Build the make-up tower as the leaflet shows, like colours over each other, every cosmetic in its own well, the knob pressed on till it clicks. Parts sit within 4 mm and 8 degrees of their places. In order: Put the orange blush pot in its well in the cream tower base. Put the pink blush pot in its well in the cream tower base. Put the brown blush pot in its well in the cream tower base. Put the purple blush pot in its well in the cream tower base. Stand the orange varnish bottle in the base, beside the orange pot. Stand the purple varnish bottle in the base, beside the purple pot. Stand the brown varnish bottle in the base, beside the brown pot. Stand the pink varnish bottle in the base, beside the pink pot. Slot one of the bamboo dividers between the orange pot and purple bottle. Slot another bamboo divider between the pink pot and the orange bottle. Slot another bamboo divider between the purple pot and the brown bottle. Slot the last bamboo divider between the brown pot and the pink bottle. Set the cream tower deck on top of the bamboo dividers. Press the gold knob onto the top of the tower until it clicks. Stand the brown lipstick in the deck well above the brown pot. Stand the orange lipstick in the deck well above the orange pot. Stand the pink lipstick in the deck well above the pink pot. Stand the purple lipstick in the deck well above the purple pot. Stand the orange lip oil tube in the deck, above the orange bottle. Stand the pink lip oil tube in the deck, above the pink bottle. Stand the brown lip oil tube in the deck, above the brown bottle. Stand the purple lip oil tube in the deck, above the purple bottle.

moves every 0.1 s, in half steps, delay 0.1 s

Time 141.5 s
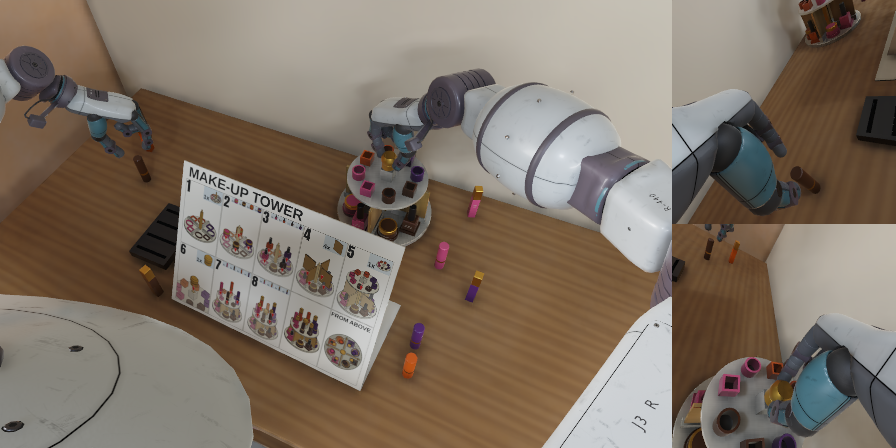C553 R524684432500600506437495577014t523533653i526578655m509556578e590608311 L382703459504600501406505465022t522472653i522412655m509446592e316618353

Rt501530491i503470488
R502516502
R502508502
R500502500
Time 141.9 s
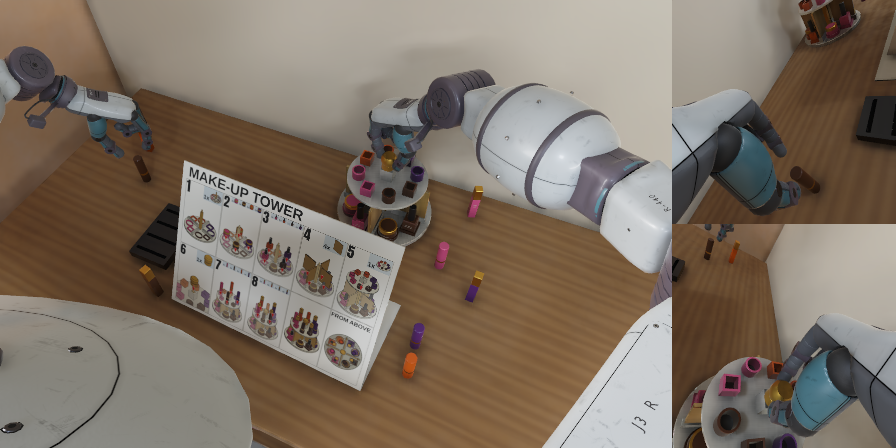C553 R524685432500600506437495578014t523533653i527578655m509556578e590608311 L382703459504600501406504465022t522472653i522412655m509446592e316618353

R500498500
R502496500
R502492500
hold
